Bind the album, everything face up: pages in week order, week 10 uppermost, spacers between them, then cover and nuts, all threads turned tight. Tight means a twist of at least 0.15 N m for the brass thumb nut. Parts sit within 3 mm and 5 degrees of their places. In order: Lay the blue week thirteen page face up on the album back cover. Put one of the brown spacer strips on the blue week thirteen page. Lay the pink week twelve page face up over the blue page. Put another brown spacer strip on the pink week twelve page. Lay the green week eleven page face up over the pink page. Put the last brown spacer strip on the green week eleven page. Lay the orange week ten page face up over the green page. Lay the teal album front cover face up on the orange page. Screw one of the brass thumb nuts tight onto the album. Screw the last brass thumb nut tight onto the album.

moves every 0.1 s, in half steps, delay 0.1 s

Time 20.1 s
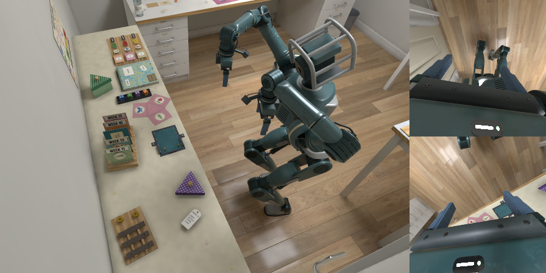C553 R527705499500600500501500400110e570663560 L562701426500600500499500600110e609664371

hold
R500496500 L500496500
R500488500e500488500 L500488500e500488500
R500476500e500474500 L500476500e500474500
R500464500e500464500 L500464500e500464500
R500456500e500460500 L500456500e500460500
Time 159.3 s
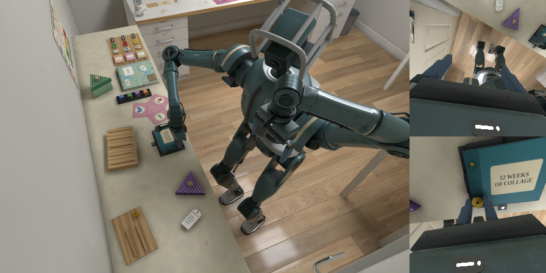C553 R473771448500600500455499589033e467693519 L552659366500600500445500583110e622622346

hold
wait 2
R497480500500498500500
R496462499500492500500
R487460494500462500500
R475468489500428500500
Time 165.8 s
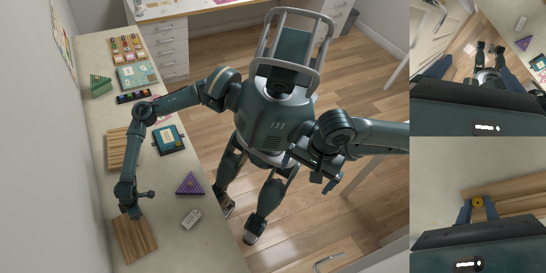C553 R433775359500600500549500413025e446695429 L571659339500600500421500561110e644622343

hold
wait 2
R500484500500498500500e497486500
R503466503500494500500e493478505
R514448512500472500500e489472519
R526438519502450501500e487468528
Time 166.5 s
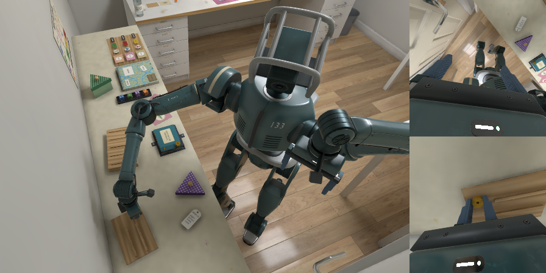C553 R434770359500600500553500415024e445690431 L571659339500600500421500561110e644622343

R529440522500446500500e487468534
R527450520501452498500
R520464517501468498500
R515478513500484500500
R509490508500494500500
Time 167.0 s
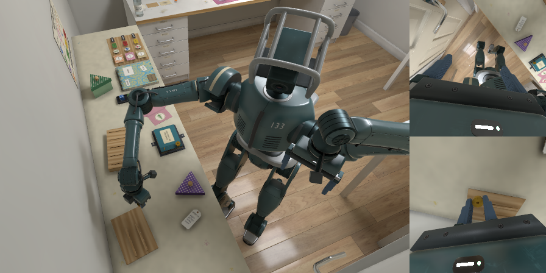C553 R441756364500600500582500443024e442684438 L571659339500600500421500561110e644622343

hold
hold
hold
B499500499
B496498490
B489495475
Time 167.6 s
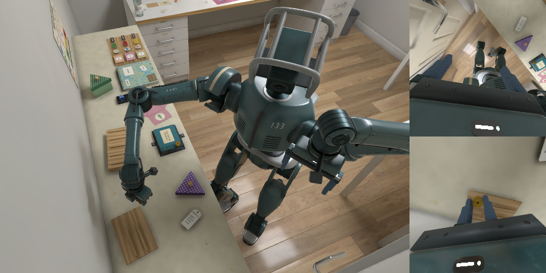C553 R441756367500600500582500443024e443684440 L571659339500600500422500562110e644622343

B481491459
B475489446
B472488437
B471488435
B472488439
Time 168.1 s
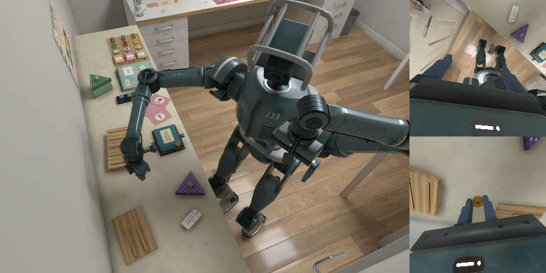C553 R436756404500600500571500429024e452684480 L558659354500600500434500575110e629622344

B476490449
B483493462
B491496478
hold
hold
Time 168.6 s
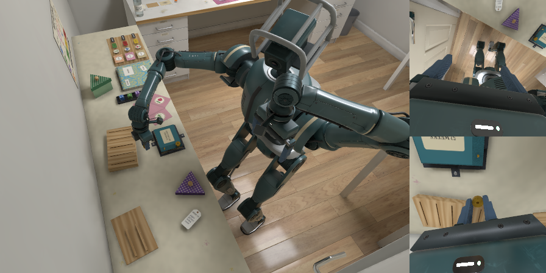C553 R437756435500600500559500420024e462684503 L551659367500600500446500584110e621622346

hold
hold
hold
hold
hold
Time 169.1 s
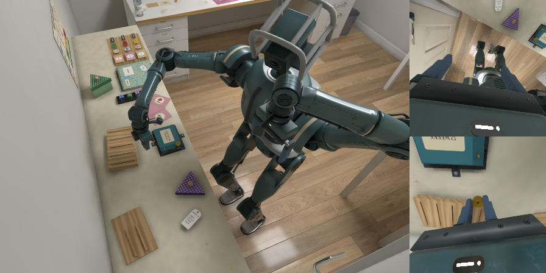C553 R437756434500600500560500420024e462684503 L551659366500600500446500584110e621622346

R513504503500494500500
R530512507500484500500
R548522512500468500500
R559528513500452500500
R559530513500448500500
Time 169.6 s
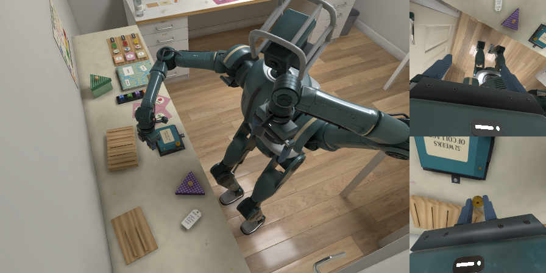C553 R447760436500600500577500436024e463686507 L551659366500600500446500584110e621622346

R551528511500454500500
R535524508500472500500
R520520504500488500500
R509512502
R503504500500498500500
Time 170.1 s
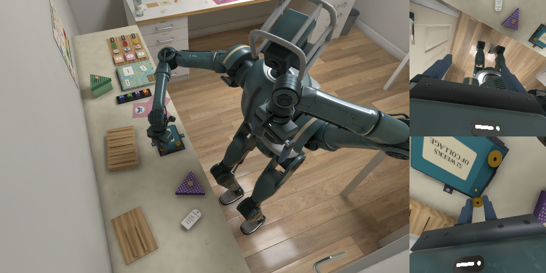C553 R455766438500600500590500456024e464688509 L551659366500600500446500584110e621622346

hold
hold
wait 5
R498498499
hold
hold
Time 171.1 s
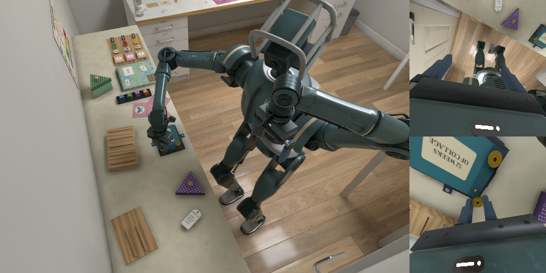C553 R455766438500600500590500456024e464688509 L551659366500600500446500584110e621622346

hold
R505502512
R510504522
R507508519
R504510511501500498500
R502510504
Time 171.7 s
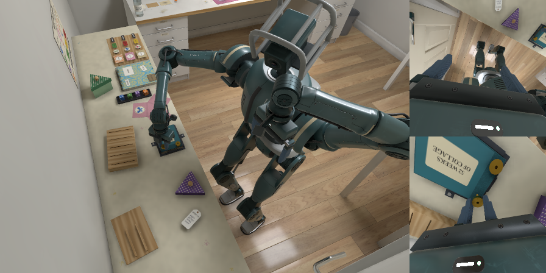C553 R456767441500600500590500456024e464688512 L551659366500600500446500584110e621622346

R502510501
R502512501
R500510500
R498506499
hold
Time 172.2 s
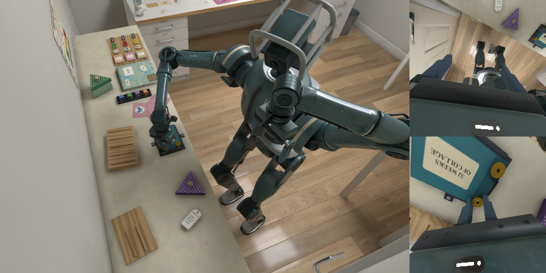C553 R456769442501600500590500456024e464689512 L551659366500600500446500584110e621622346

hold
hold
R500502500500550500500
R500502500500598500500e500500500
R500502500500614500500
R500502500500616500500
